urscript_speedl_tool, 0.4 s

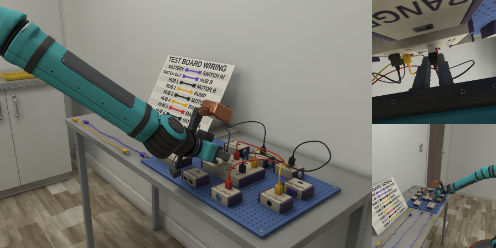R 106 373 860, 70 45 55, -62 0 78, 14. Camera 1199, 0 31 95, 100 0 0

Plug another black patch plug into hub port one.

speedl(in_tool([0.007, 0.000, -0.001, 0.00, 0.00, 0.00]), a=5)
rq_move(230)
